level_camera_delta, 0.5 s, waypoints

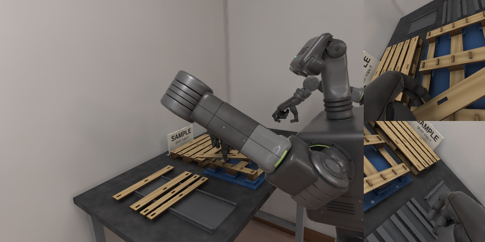R 490 376 1151, 0 100 0, -91 0 41, 27, tips 16 18 107, 16 76 108, 6 44 74, -10 40 66, -22 39 59. L 144 411 902, 4 100 -1, -17 0 -99, 32, tips 14 -23 124, 24 -69 126, 6 -70 126, -11 -43 56, -22 -42 51. Base. Camera 502, -2 27 96, 100 8 0

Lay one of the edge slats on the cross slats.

R500500500500500500501t500500500i500500500m500500500r500500500l500499500 L514495558501437499486t502490498i499505499m501506498r501500500l500500500 B500500500
